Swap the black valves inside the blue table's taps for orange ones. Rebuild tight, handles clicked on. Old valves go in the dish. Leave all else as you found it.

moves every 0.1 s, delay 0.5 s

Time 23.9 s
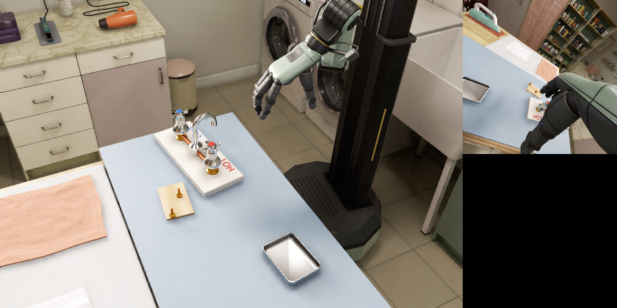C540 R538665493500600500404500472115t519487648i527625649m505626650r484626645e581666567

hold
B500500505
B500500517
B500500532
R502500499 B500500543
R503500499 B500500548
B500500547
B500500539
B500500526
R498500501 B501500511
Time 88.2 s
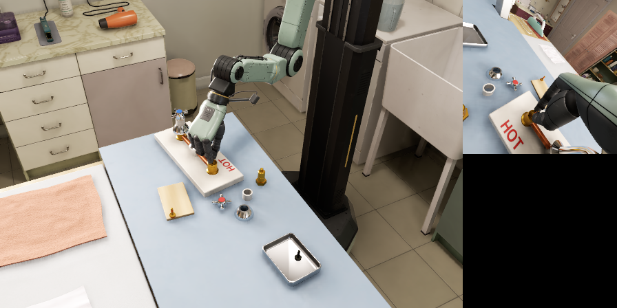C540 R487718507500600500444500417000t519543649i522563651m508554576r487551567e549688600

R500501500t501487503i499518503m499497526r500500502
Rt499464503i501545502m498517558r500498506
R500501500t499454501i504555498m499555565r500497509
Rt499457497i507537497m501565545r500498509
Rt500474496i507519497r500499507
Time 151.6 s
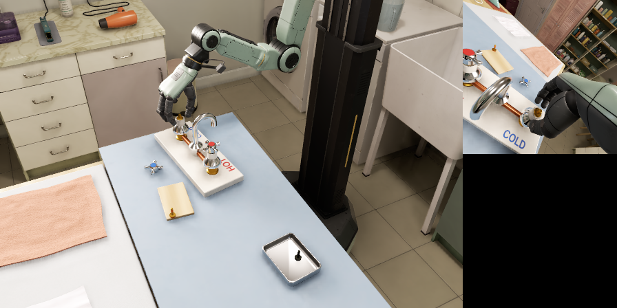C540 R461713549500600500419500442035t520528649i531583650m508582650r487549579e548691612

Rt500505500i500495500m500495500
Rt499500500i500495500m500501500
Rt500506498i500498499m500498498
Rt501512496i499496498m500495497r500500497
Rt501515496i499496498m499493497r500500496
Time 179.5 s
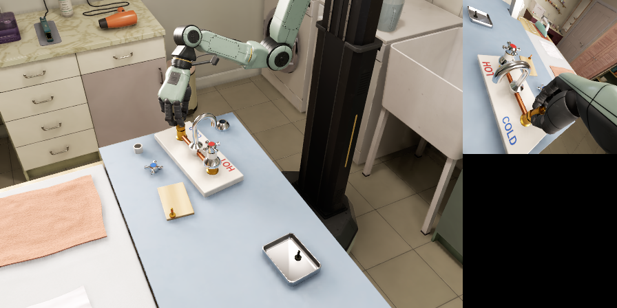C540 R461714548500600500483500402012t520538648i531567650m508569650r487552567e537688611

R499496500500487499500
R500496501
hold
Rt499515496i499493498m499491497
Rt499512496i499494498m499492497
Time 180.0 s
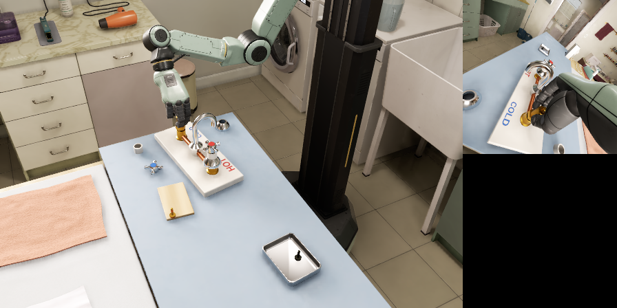C540 R461714548499600500548500413012t520538648i531567650m508570650r487552567e519679604

hold
Rm500492496
R501499500500499500500
R501499499
hold
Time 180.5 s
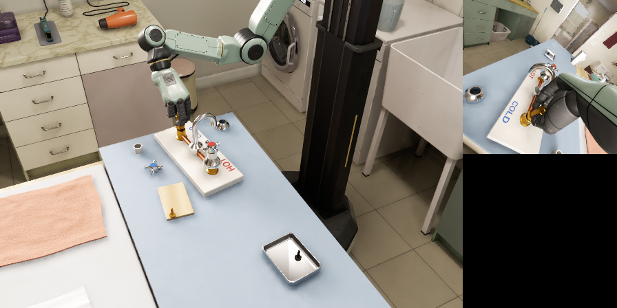C540 R461713549500600500550500414012t519537648i531567650m508570650r487552567e518678604

hold
R500491500
R499482499500502500500
R494482495500508500500t501514496
R488488490500514500500t501515496m499491496
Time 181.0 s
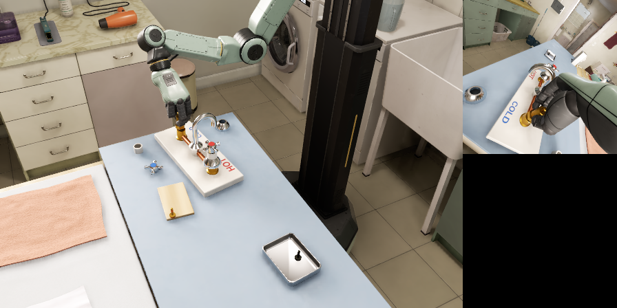C540 R461713548500600500551500414012t519537648i531567650m508570650r487552567e517678604

R482497486500517500500t502517495i498493497m499490495
R479505483500518500500t502519494i498492497m499489495
R479510482500518500500
R479512483500519501500
R480512484500519501500
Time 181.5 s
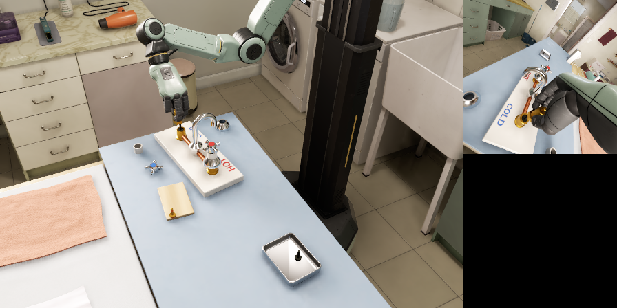C540 R458707546500600500540500409012t519537648i531567650m508570650r487552567e516677603

R481512484500519501500
R480513484499519501500
R480514484499519501500
R480514484500519501500
R480514484500519501500
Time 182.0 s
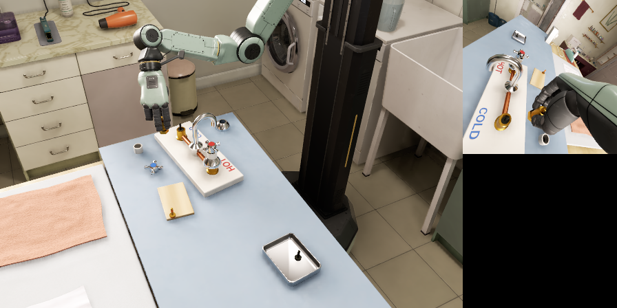C540 R447712537501600501506501400011t519538648i531567650m507569650r487552567e515675601

R480514484500519502500
R481515484500519502500
R482516485500519501500
R483517487500518501500
R489515491499513502500
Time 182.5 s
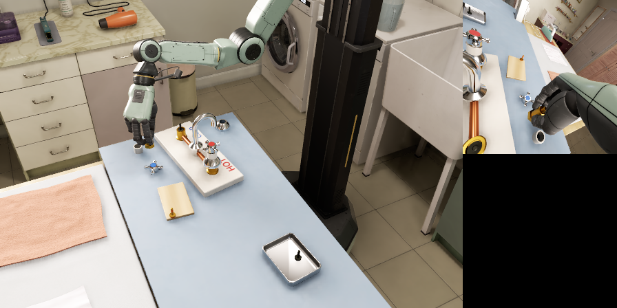C540 R434720527501600500467501406011t519538648i531567650m507569650r487552567e514674597

R495513496499509501500
R499508499500505501500
hold
hold
hold
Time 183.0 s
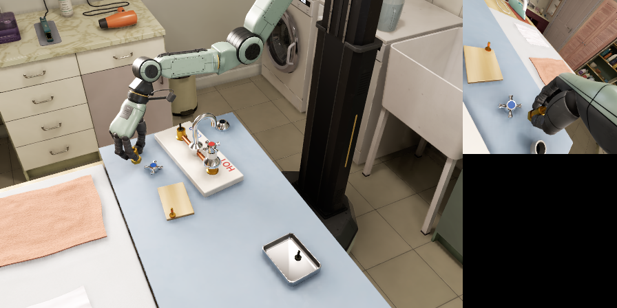C540 R426728520501600500441500419011t519538648i531567650m507569650r487552567e513671592

hold
hold
R500501500t501509498i499496499m500494498
Rt499500500i500499500m500499500
Rt500499500i500501500m500501500
hold
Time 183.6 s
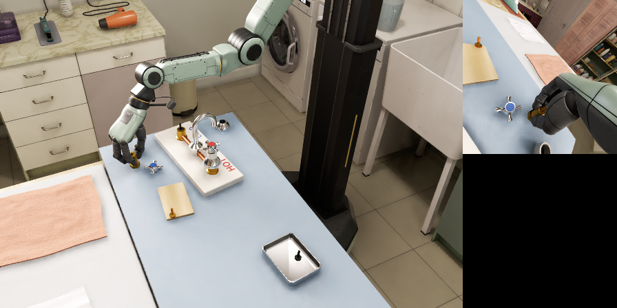C540 R426730519500600500438500422011t519538648i531567650m507569650r487552567e514672591

Rt500500499i500502500m500501500
Rm500502500
Rt500496500i500506500m500506500r500500501
R500498500t500491501i500512500m500512500r500498505
R500489500t500489501i500515500m500513500r500498506
R500480500m501509500r500499506
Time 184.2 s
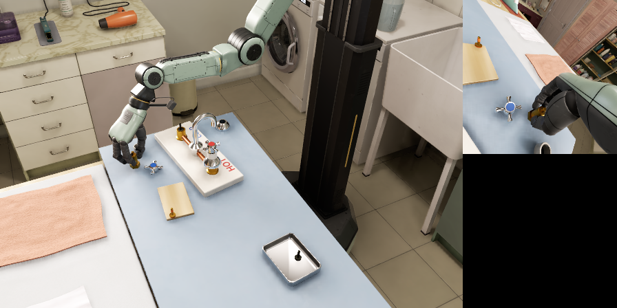C540 R426730519500600500438500422015t519535648i531568650m507571650r487552567e514672591

R501476500t500497500i500506500r500499507
R501478500t500501500r500499506
R500487500r500499504
R499496500r500499502
Rt500501500
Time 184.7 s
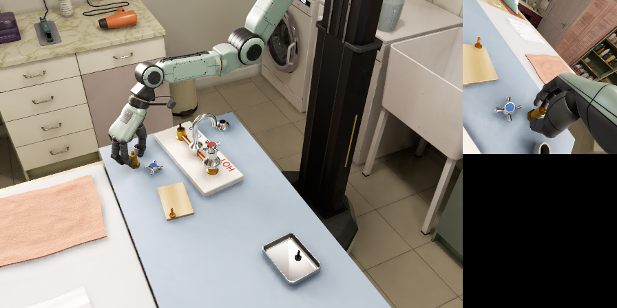C540 R426726519500600500438500422040t519525649i531584650m508585650r487550573e514672591

R500500500
hold
Rt500496501i499506502m499496497
Rt500484502i496519503m498480484
Rt500471501i495531501m499469463
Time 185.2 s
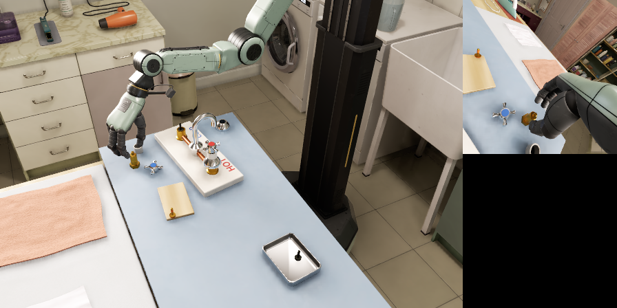C540 R426720520500600500438500422041t519526649i531586650m508586650r487548579e514671591

Rt501468498i492531497m500473454
Rt501477496i493519495m501488464
Rt500488497i494508497m501498478
Rm501500489
hold
R500499500t500507502i499498501
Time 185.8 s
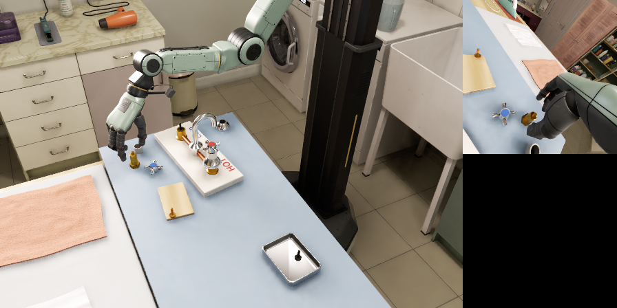C540 R426720520500600500438500422068t519499650i526617651m507555613r487548579e514672591

R503493502500502500500t500510501i500493501
R507487506500504500500t500513501i500491501
R516485514500505500500t500511500i500490500
R526485522500505500500t500511500i500490500
R532488527500506499500t500511500i500490500
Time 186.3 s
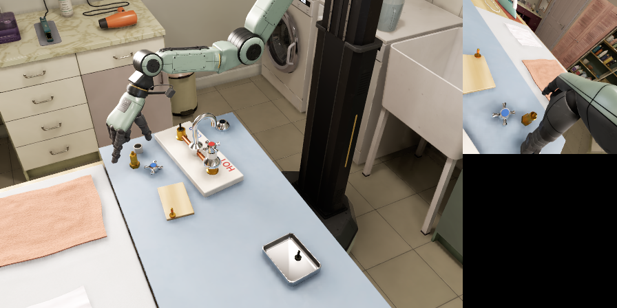C540 R426720520500600500438500422082t519487647i520625649m508552590r487548579e514672591

R535492530501506499500t500511500i500490500
R536495531501506499500t500511500i500489500
R536497530501506499500t500510500i500489500
R535499529501506499500t500509500i500489500
R534500528501506499500t500509500i500489500
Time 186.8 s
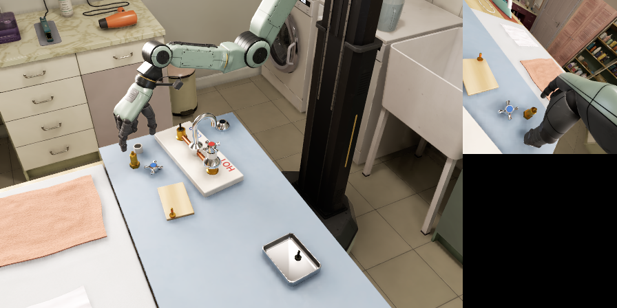C540 R435713527499600499431499427056t519505649i520609650m508552590r487548579e524680597

R526503522500507499500t500509500i500489500
R516506514500506500500t500509500i500489500
R508505507501504500500t500500499i500498500m500500499
Rt501507498i501492498m500500497r500500498
Rt500501500i500498500m500501500r500500501
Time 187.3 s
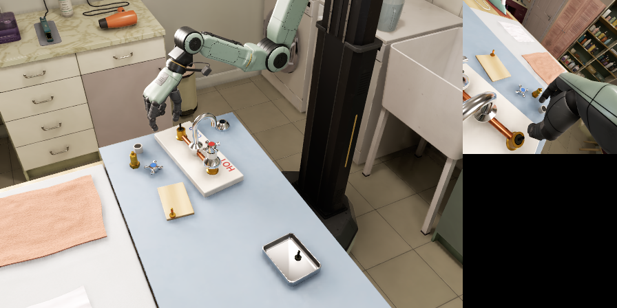C540 R454710543500600500423499436032t519521649i520592650m508552590r487548579e543689609

Rt500502501m500500501r500500501
Rt500501501i500501501
R500504500t500504500i501496500
R499510500t500505500
R499513500t500505500i500496500
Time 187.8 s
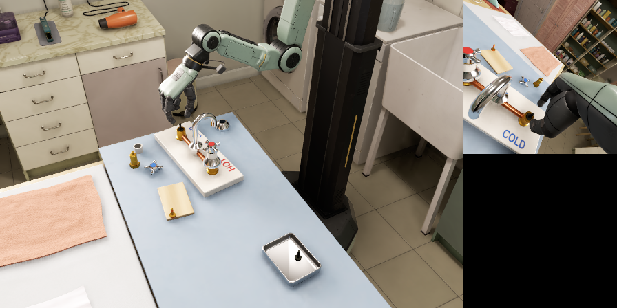C540 R461712549499600500418499442016t520531648i520579649m508552588r487548579e548691612

R500512500t500504500i500496500
R500509500t500504500i500496500
R500505500t499504500i500496500
R500503500t499504500i500496500
Rt500504500i501496500
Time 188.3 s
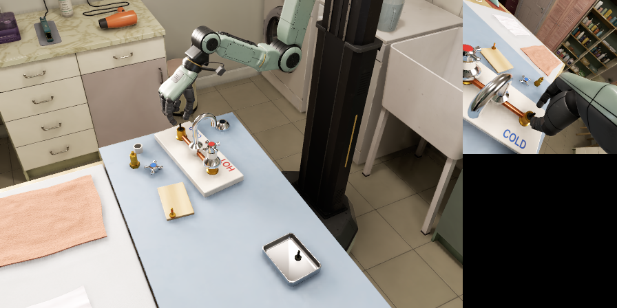C540 R460715549500600500418500442010t520535649i521576650m508552590r487548580e549691613

Rt500505500i500495500
Rt500505500i500496500
Rt500505500i500495500
Rt500502499i500498499
Rt501505498i501494498m500500498r500500498
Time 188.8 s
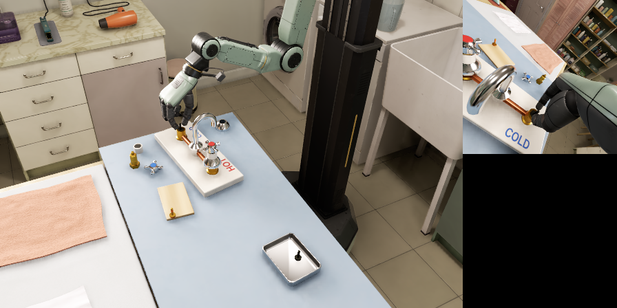C540 R460718549500600500418500442002t519541649i521571650m508552590r487548580e550691613

Rt501509496i502491496m500499496r500500496
Rt501510497i501490497
Rm500500496r500500496
Ri501491497m500500496r500500497
Rm500500496r500500497
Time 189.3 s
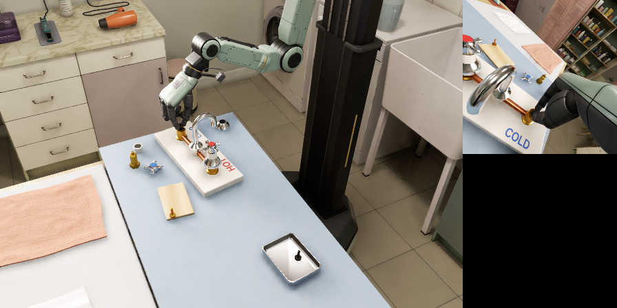C540 R460718549500600500418500442000t519545649i522567650m508552589r487548580e550691613

R500494500m500500496r500500497
R500486500500499500500
R500473500499497500500m500500496r500501497
R500460500499495500500
R501453499499494500500m500501497r500501497
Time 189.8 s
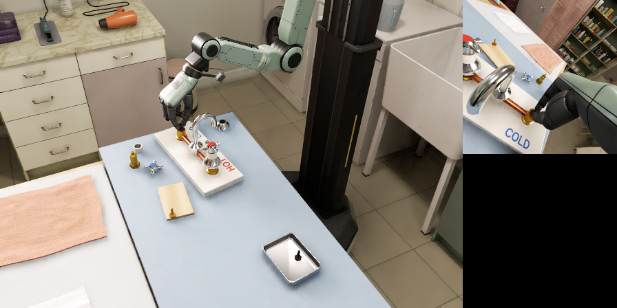C540 R460718549500600500418500442000t519545648i522566650m508552583r487548574e550691613

R503451495499493500500
R509457485500493500500m500502498r500501498
R517466473500493500500
R523480464499493500500r499502499
R527494459499493500500
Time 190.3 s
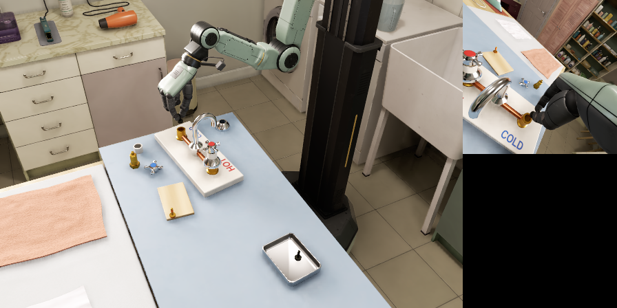C540 R460704549499600499422499438000t519545648i522566650m508552578r487549570e544689610

R528504457499493500500
R527509458499493500500
R526511459498493500500
R527511458498493501500
R527511458498493501500
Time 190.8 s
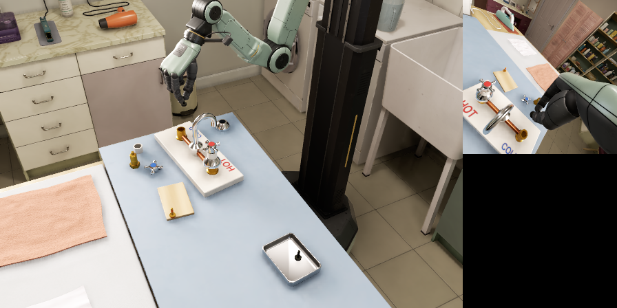C540 R470687533498600497432497427000t519545648i522566650m508554576r486551567e539686601

R527512458498494500500
R527512458498494500500
R527512458498493501500
R526511459498493501500
R527511459498493500500
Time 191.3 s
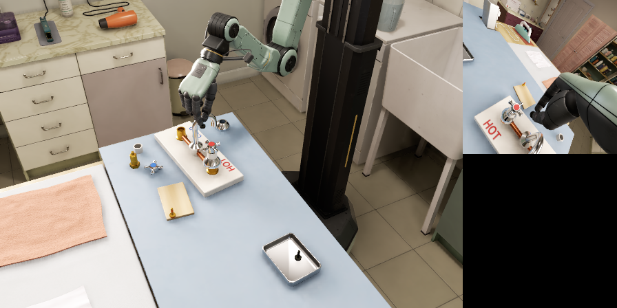C540 R486692510498600495442495419000t519545648i522566650m508554576r486552567e544686595

R527511458498493500500
R526511458498493501500
R527512458498493501500
R527511458498493500500
R526511458498494500500
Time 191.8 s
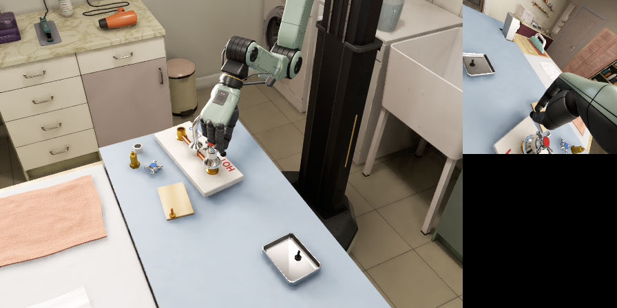C540 R499698489497600494452493413000t519545648i522566650m508554576r486552567e547684586

R526511458498494501500
R526511459497493501500
R526511459497493500500
R525514459498493500500
R525516460498493501500t502509497
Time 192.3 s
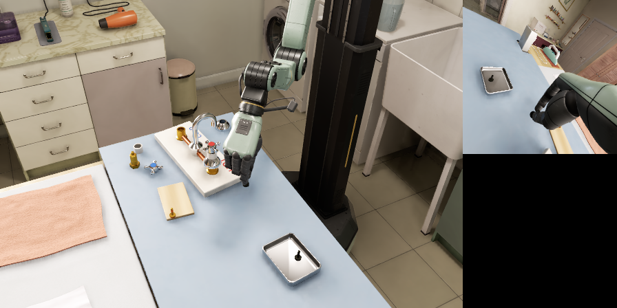C540 R515704465498600492464491407000t519545648i522566650m508554576r486552567e550678574

R522521465498494501500
R517526473498494501500
R510525483498494500500
R503519493498496500500
R498511499498498500500
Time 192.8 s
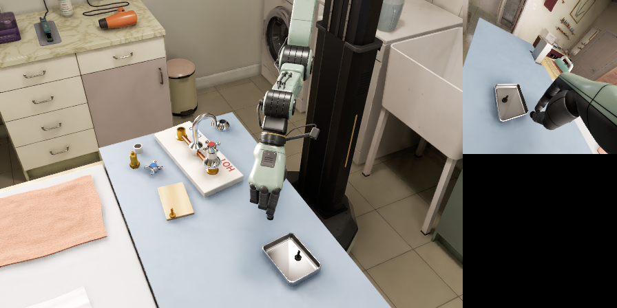C540 R530712442498599489477489403000t519545648i522566650m508554576r486552567e553669560

R498505502
hold
hold
hold
R499500500
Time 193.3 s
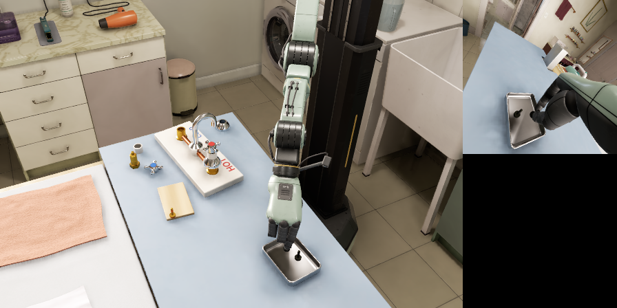C540 R537723431498599487487487402000t520545648i522566650m508554576r486552567e553663553

R499501500
R500506500
R500511500
R500511500
R500509500
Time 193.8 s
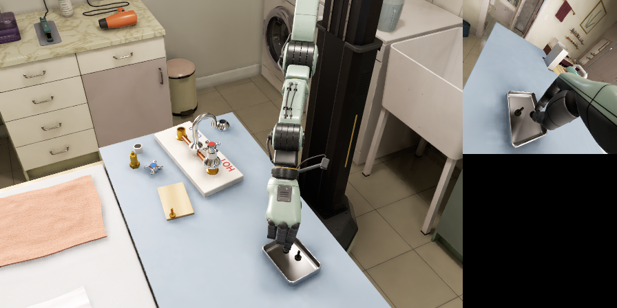C540 R536724431498599486487486402000t520545648i522566650m508554576r486552567e553663553

R500506500
R500503500
R500501500
hold
hold
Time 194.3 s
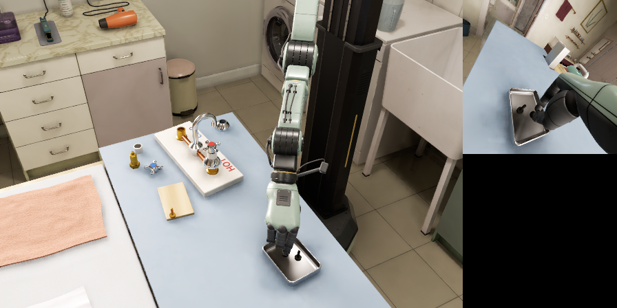C540 R536728431498599486487486402000t520545648i522566650m508554576r486552567e553662552

Rt501507498i501494498
R500501500t500502499i500498499
Rt500499500i500501500
hold
Rt500499500i500501500
R499498501t500499500i500501500
R499490501t500497500i499503500
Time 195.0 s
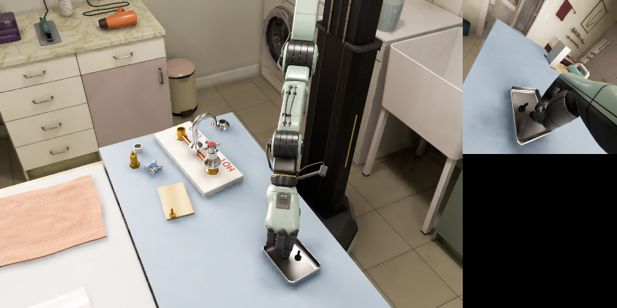C540 R536730431498599486487486402000t519545648i522566650m508554576r486552567e553662552

R497482502t500493500i499508500m500500502r500498504
R483481508501503500500t500490500i498511500m500498508r500499506
R466487516502506499500i499509500m500499506r501499506
R457493520502507499500m500497506r501499507
R453497521502507499500m500498505r500499506
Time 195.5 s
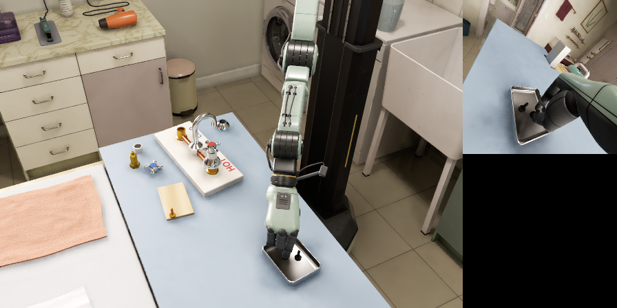C540 R536729431498599486487486402000t519543648i522568650m508554576r486552567e553663553

R453500521503508499500r500499505
R454500521503508499500
R454500521502507499500m499501502r500499501
R454501521502507500500
R453500521502507500500
